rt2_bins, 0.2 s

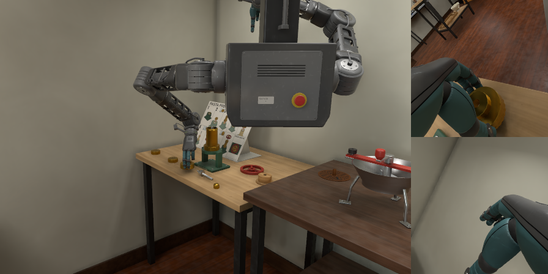R 517 14 694, 52 1 -85, 84 -19 51, 96, tips 15 -12 123, 21 106 124, 4 106 125, -13 107 122. L 387 329 38, 0 0 -100, 100 -1 0, 60, tips 16 -8 125, 24 -84 125, 5 -83 125, -10 -40 61. Base. Camera -1128 221 564, 97 1 -25, 1 -100 0

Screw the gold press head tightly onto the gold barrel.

0 128 128 128 128 128 128 0 128 128 128 128 128 128 128 128 128 128 128 128 128 128 135 128 128 128 133 126 136 131 129 124 130 129 124 130 128 128 127 128 128 128
